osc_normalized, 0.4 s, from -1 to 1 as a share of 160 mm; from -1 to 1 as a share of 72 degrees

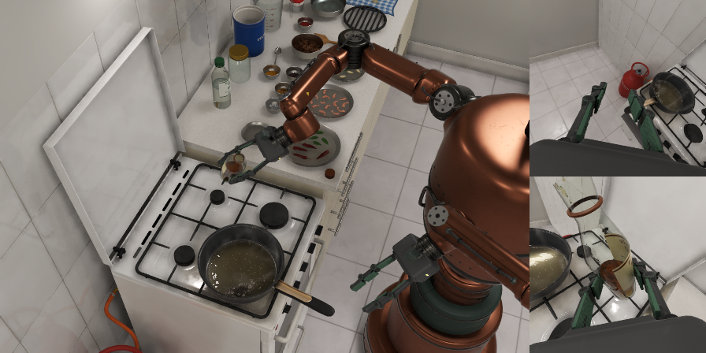R 675 -422 139, 83 -14 -53, 15 -88 46, 56. L 546 150 242, 77 -2 -64, -2 -100 0, 50. Camera 1040 672 1529, -25 -58 -78, -92 40 0

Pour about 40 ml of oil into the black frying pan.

[-0.355, -0.348, -0.015, 0.127, -0.029, -0.187, 0.26, 0.000, 0.000, 0.000, 0.000, 0.000, 0.000, 0.27]
